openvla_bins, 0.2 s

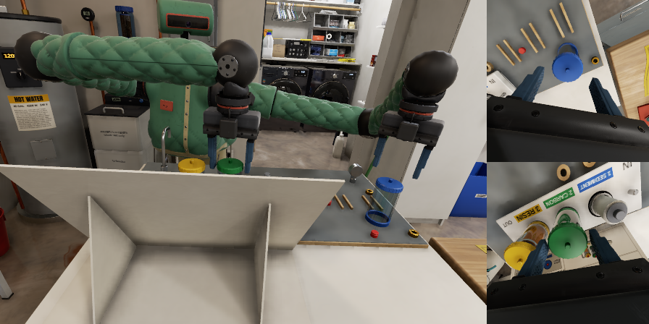R -29 6 570, -6 90 42, 99 12 -12, 67. L 358 11 602, -6 90 43, 78 31 -54, 74. Base. Camera 1314, 6 -90 -43

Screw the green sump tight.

128 128 128 128 127 127 156 128 128 128 128 128 128 173 128 128 128
